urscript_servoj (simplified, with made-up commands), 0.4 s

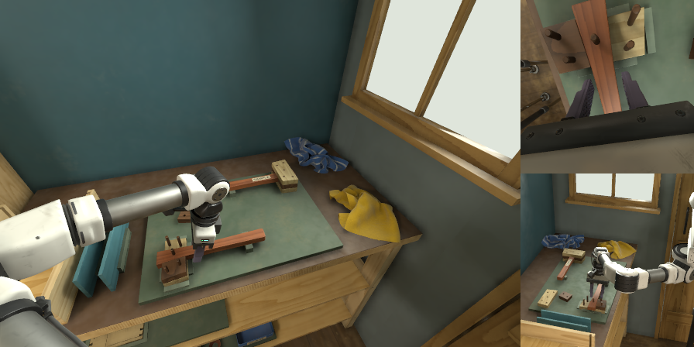R joints -54 103 98 121 90 92 -155, 655 26 53, 1 30 -95, 100 -2 0, 44. Torso joints 629. Base. Camera 253 -26 594, 76 -24 -61, -30 -95 0
servoj([-0.9426, 1.8024, 1.7117, 2.1155, 1.5744, 1.6049, -2.7079])
rq_move(153)
set_torso([0.629])
set_base([0.000, 0.000, 0.0000])

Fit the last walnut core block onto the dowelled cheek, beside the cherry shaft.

servoj([-0.9473, 1.8341, 1.6300, 2.0440, 1.5376, 1.6043, -2.5840])
rq_move(95)
